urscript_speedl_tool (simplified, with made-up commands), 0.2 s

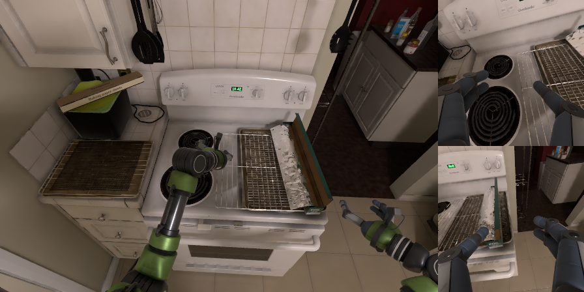R 430 626 322, 8 42 90, 100 0 -10, 76, tips 0 -47 146, 12 46 147, -12 46 147. L -20 630 556, -3 56 83, 95 28 -16, 75, tips 0 47 145, 12 -46 147, -12 -46 147. Camera 850, 0 74 67, 100 0 0

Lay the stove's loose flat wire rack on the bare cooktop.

right: speedl(in_tool([0.000, 0.002, 0.000, 0.00, 0.00, 0.00]), a=5)
right: rq_move(100)
right: set_thumb([0.000, 0.000, 0.000])
right: set_index([0.000, 0.000, 0.000])
right: set_middle([0.000, 0.000, 0.000])
left: speedl(in_tool([0.037, 0.118, -0.006, 0.01, -0.05, -0.56]), a=5)
left: rq_move(102)
left: set_thumb([0.000, 0.000, 0.000])
left: set_index([0.000, 0.000, 0.000])
left: set_middle([0.000, 0.000, 0.000])
